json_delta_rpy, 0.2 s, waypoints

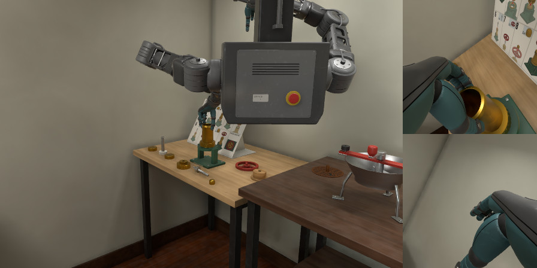R 517 14 694, 52 1 -85, 84 -19 51, 96, tips 15 -12 123, 21 106 124, 4 106 125, -13 107 122. L 455 210 194, 0 0 -100, -77 -64 0, 50, tips 15 -13 125, 24 -78 125, 7 -78 125, -10 -42 56. Base. Camera -1128 220 564, 97 1 -25, 1 -100 0

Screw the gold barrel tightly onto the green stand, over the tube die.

{"right": {"position": {"x": -0.2, "y": 0.1, "z": -0.2}, "thumb": {"thumb_x": 0.0, "thumb_y": 0.1, "thumb_z": 0.0}, "index": {"index_x": 0.0, "index_y": -0.1, "index_z": 0.0}, "ring": {"ring_x": 0.0, "ring_y": -0.1, "ring_z": 0.0}}, "left": {"position": {"x": -1.0, "y": 0.3, "z": -0.1}, "rotation": {"roll": -0.3, "pitch": 0.0, "yaw": -10.0}, "grip": 0.37, "thumb": {"thumb_x": 1.3, "thumb_y": -28.8, "thumb_z": -6.0}, "index": {"index_x": -1.6, "index_y": 15.0, "index_z": -2.5}, "middle": {"middle_x": -0.7, "middle_y": 15.0, "middle_z": -4.0}, "ring": {"ring_x": 0.0, "ring_y": 0.4, "ring_z": 0.1}}}
